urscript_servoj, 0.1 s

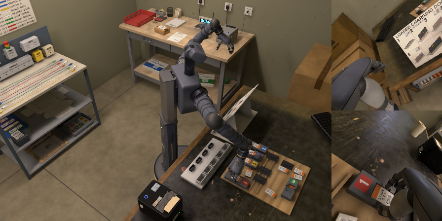R joints 28 117 -74 114 75 -73 153, 152 -636 890, 1 0 -100, -79 -61 -1, 25, tips 15 19 124, 15 74 125, 6 44 64, -10 43 56, -22 42 51. L joints 91 59 -38 108 107 -103 7, 420 250 1255, 0 0 -100, -65 76 0, 96, tips 15 12 123, 21 -106 124, 4 -106 125, -13 -107 122, -28 -104 102. Torso joints 692. Base. Camera -484 -1531 2362, 17 73 -66, 97 -26 -4
servoj([0.4833, 2.0440, -1.2914, 1.9887, 1.3131, -1.2730, 2.6685]) # right
rq_move(188) # right
set_thumb([0.015, 0.019, 0.124]) # right
set_index([0.015, 0.074, 0.125]) # right
set_middle([0.006, 0.044, 0.064]) # right
set_ring([-0.010, 0.043, 0.056]) # right
set_little([-0.022, 0.042, 0.051]) # right
servoj([1.5830, 1.0288, -0.6552, 1.8935, 1.8607, -1.7899, 0.1235]) # left
rq_move(0) # left
set_thumb([0.015, 0.012, 0.123]) # left
set_index([0.021, -0.106, 0.124]) # left
set_middle([0.004, -0.106, 0.125]) # left
set_ring([-0.013, -0.107, 0.122]) # left
set_little([-0.028, -0.104, 0.102]) # left
set_torso([0.692])
set_base([0.000, 0.000, 0.0000])

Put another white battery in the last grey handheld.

servoj([0.4909, 2.0592, -1.2574, 1.9731, 1.3466, -1.3041, 2.6332]) # right
rq_move(178) # right
set_thumb([0.015, 0.017, 0.124]) # right
set_index([0.015, 0.077, 0.125]) # right
set_middle([0.006, 0.045, 0.069]) # right
set_ring([-0.010, 0.042, 0.061]) # right
set_little([-0.022, 0.041, 0.055]) # right
set_base([0.000, 0.000, -0.0004])
